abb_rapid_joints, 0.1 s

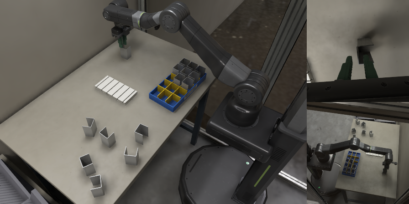R joints -2 69 27 0 84 0, 801 -40 104, 0 0 -100, 3 -100 0, 24. Torso joints 484. Base. Camera -22 839 960, 38 -54 -75, -82 -57 0
MoveAbsJ [-1.9,69.1,26.5,0.0,84.3,0.2], vmax, fine, tool0;
g_MoveTo 23.6;
Set_torso [484.2];
Set_base [0.0,0.0,0.0];

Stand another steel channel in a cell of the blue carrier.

MoveAbsJ [-2.0,69.3,27.0,0.0,83.7,0.2], vmax, fine, tool0;
Set_base [-0.1,-0.1,0.0];
